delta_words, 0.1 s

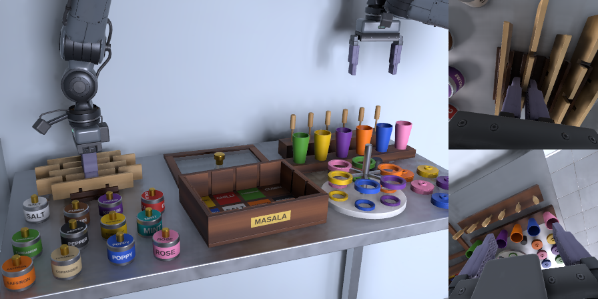R 376 262 1198, 0 100 0, 100 0 8, 94. L -290 445 950, 1 100 0, -38 0 92, 13. Base. Camera 479, 0 37 93, 100 0 0

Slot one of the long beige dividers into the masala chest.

R right 0 L right 0 close 13 B500500500
